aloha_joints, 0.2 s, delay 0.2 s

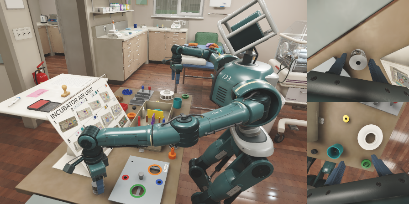R joints 95 88 -81 122 98 -102 14, 331 -388 158, 0 0 -100, 35 -94 0, 72. L joints 86 34 -93 33 -87 84 -145, 613 416 36, 0 0 -100, 60 -80 0, 60. Torso joints 372. Base. Camera 374 902 630, 7 -89 -45, -100 -9 2
[1.494, 0.601, -1.629, 0.577, -1.521, 1.466, -2.527, 0.55, 1.655, 1.541, -1.414, 2.132, 1.704, -1.776, 0.244, 0.65, 0.372, 0.000, 0.000, 0.000]

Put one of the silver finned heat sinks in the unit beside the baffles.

[1.492, 0.601, -1.628, 0.577, -1.521, 1.464, -2.526, 0.31, 1.655, 1.541, -1.414, 2.132, 1.704, -1.776, 0.245, 0.65, 0.372, 0.000, 0.000, 0.000]
